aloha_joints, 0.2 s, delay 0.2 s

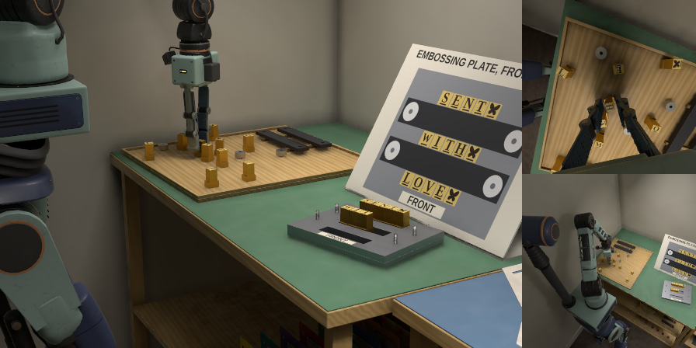R joints -38 42 -14 116 22 25 63, 416 190 47, 0 -1 -100, 82 57 -1, 27. Torso joints 412. Base. Camera -292 -1476 498, 44 85 -28, 89 -46 -2
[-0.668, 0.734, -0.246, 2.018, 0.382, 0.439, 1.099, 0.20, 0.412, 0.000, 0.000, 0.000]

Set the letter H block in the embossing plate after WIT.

[-0.668, 0.734, -0.246, 2.018, 0.382, 0.439, 1.098, 0.00, 0.412, 0.000, 0.000, 0.000]
